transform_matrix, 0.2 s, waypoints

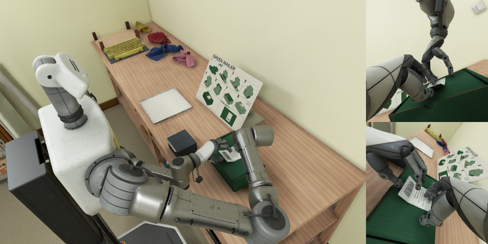R 604 -96 100, -1 -2 -100, 23 97 -2, 54, tips 13 16 134, 26 87 136, 7 85 135, -11 86 132. L 543 -58 110, 75 -8 -66, -66 -13 -74, 24, tips 15 -29 134, 25 -69 135, 6 -69 136, -12 -69 131. Base. Camera 91 -660 1016, 30 67 -68, 85 -51 -13
right matrix: -0.972 0.234 -0.010 0.604 0.234 0.972 -0.020 -0.096 0.005 -0.022 -1.000 0.100; gripper: 0.054; thumb: 0.013 0.016 0.134; index: 0.026 0.087 0.136; middle: 0.007 0.085 0.135; ring: -0.011 0.086 0.132
left matrix: 0.027 -0.662 0.749 0.543 -0.989 -0.128 -0.078 -0.058 0.148 -0.739 -0.657 0.110; gripper: 0.024; thumb: 0.015 -0.029 0.134; index: 0.025 -0.069 0.135; middle: 0.006 -0.069 0.136; ring: -0.012 -0.069 0.131
base: 0.000 0.000 0.000

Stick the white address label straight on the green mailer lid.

right matrix: -0.968 0.251 -0.015 0.604 0.251 0.967 -0.045 -0.099 0.003 -0.047 -0.999 0.091; gripper: 0.058; thumb: 0.013 0.017 0.134; index: 0.025 0.090 0.136; middle: 0.006 0.089 0.136; ring: -0.011 0.087 0.132
left matrix: 0.029 -0.690 0.723 0.525 -0.989 -0.124 -0.079 -0.058 0.144 -0.713 -0.686 0.113; gripper: 0.030; thumb: 0.015 -0.026 0.134; index: 0.025 -0.072 0.135; middle: 0.006 -0.073 0.136; ring: -0.012 -0.074 0.131
